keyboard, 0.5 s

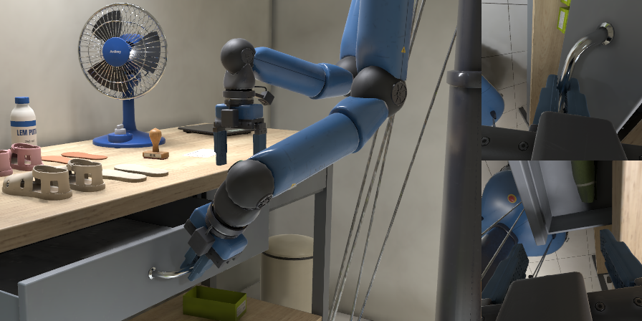R 0 237 1353, 2 100 -2, -83 3 56, 88. L -81 377 1064, -43 78 46, -64 -62 45, 12. Base. Camera 1124, 0 17 99, 100 -1 0

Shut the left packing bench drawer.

L> a84 r1 w57 i7 j11 x12
